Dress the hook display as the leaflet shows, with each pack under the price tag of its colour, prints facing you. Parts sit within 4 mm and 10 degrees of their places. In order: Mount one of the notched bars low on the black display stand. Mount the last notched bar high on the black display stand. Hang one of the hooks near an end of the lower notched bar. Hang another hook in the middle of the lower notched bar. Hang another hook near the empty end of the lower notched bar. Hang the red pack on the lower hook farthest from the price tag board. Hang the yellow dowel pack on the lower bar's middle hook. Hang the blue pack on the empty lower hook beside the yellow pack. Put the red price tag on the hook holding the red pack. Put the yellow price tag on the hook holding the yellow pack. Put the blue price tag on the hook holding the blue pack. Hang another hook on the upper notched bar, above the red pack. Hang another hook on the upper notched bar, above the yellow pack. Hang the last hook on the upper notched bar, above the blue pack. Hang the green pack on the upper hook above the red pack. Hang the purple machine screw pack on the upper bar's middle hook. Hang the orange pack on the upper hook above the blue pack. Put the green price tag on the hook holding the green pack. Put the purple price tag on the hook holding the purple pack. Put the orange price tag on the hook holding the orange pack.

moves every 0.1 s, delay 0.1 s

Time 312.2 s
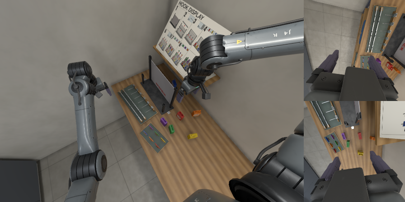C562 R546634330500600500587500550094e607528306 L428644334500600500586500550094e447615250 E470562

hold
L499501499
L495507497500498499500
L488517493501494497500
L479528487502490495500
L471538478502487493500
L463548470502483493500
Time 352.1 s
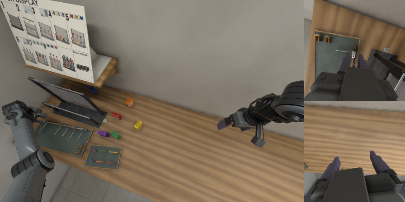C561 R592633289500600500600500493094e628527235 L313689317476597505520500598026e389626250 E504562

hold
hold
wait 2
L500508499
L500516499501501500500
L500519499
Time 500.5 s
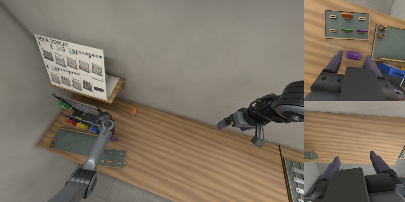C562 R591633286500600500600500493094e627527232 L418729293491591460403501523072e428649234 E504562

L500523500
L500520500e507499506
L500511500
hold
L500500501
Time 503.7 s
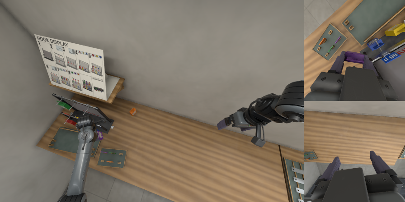C562 R591633286500600500600500493094e627527232 L396702294486599496477500597055e421652208 E504562

L465471511506538500500
L466475514505538501500
L468478515505538501500
L470481516504539501500
L472484517504539502500
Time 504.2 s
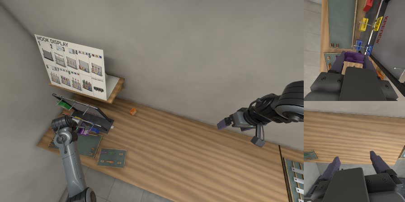C562 R591633286500600500600500493094e627527232 L380691301489598514541492591055e430653216 E504562

L474487519504539502500
L477490520505538503500
L479493522505538503500
L481495522505538503500
L483496523506538504500
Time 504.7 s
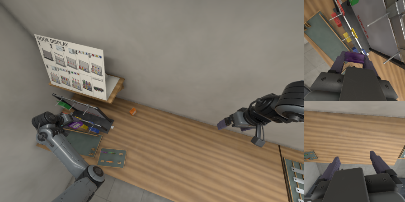C562 R591633286500600500600500493094e627527232 L367686312500596527591489539055e433648238 E504562

L484497524507538504500
L486498525508536505500
L487498525509533506500
L491499519507525505500e478488514
L494499513505516504500
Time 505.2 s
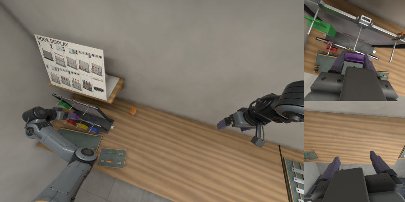C562 R591633286500600500600500493094e627527232 L360685325512592537597497476055e422640253 E504562

L497499507503509503500
L499499503502504501500
hold
hold
hold
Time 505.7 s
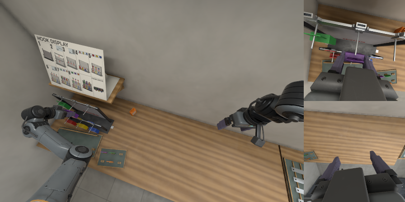C562 R591633286500600500600500493094e627527232 L359685327513591539595500468055e420639254 E504562

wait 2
L502501505
L504502510499499501500
L505503513
L505504515
L505504516
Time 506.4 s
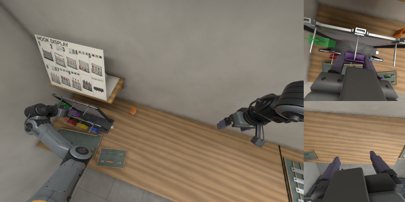C562 R591633286500600500600500493094e627527232 L362687332512592538595500469055e418639253 E504562

L505504515
L503505510
L502505505
L500503501
hold
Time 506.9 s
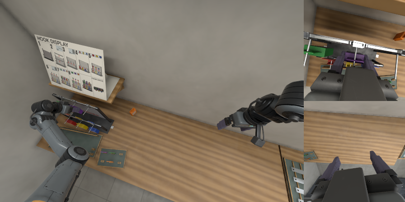C562 R591633286500600500600500493094e627527232 L363689337512592538595500469055e416638253 E504562

hold
hold
L500500500500500500517
hold
hold
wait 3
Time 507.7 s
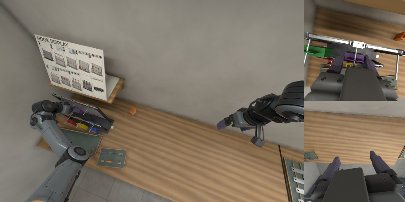C562 R591633286500600500600500493094e627527232 L363689337512591539595500469072e416638253 E504562

hold
hold
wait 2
L499489495
L497479488
L498488475500496501500
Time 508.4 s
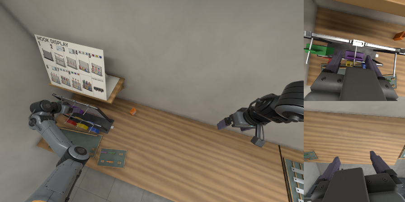C562 R591633286500600500600500493094e627527232 L362685334512591539595501469072e418638254 E504562

L501503462499491502500
L516511455500488504500
L531510460502487506500
L545509469502488506500
L550508479502489506500
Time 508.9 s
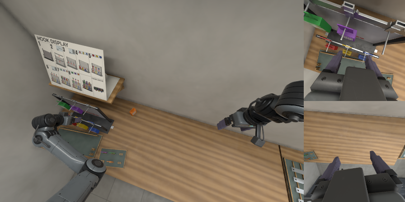C562 R591633286500600500600500493094e627527232 L374688314496591541599509489072e439650234 E504562

L552507489503490505500
L554509494503491504500
L556509500503492503500
L558511503502492501500
L559512507502493500500
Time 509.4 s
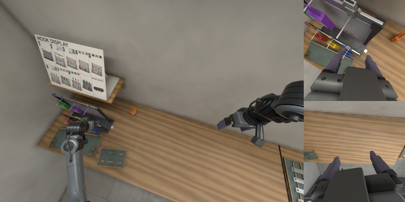C562 R591633286500600500600500493094e627527232 L404692312482588543598516508072e423651198 E504562

L558514510502493500500
L556516512501492499500
L555516515500491497500
L554517519499491496500
L553520522499491496500
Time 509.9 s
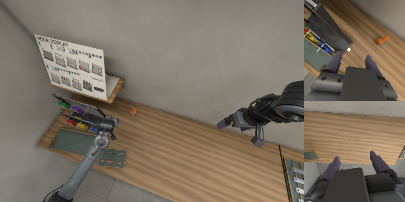C562 R591633286500600500600500493094e627527232 L437702320477589540596513526072e408648216 E504562

L549521526499489495500
L546523530499487494500
L539525535500485493500
L531527539500483494500
L519527540500481495500
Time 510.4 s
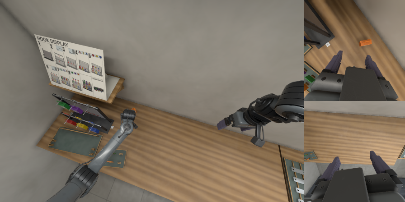C562 R591633286500600500600500493094e627527232 L456714336477591533587504549072e433648239 E504562

L509525540501481496500e541478547
L500521533502483498500e529475543
L495514524502487499500
L495508513501492499500
L497504506501496500500
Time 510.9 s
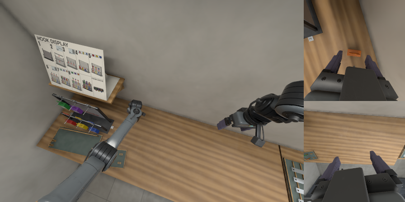C562 R591633286500600500600500493094e627527232 L458724352471591528570500571072e449636259 E504562

L498502502
hold
hold
hold
hold
hold
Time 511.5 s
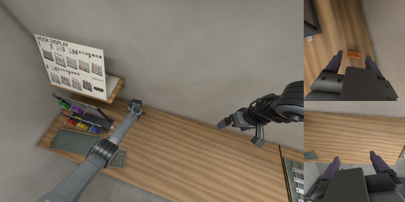C562 R591633286500600500600500493094e627527232 L457724352471591529570500572072e449635260 E504562

R500503500 Le498504499
R500507500e500507500 L500499500e496511497
R500511500e500512500 Le495517495
R500514500e500515500 Le494520494
R500517500e500517500 Le493522495
R500518500e500518499 Le492523496
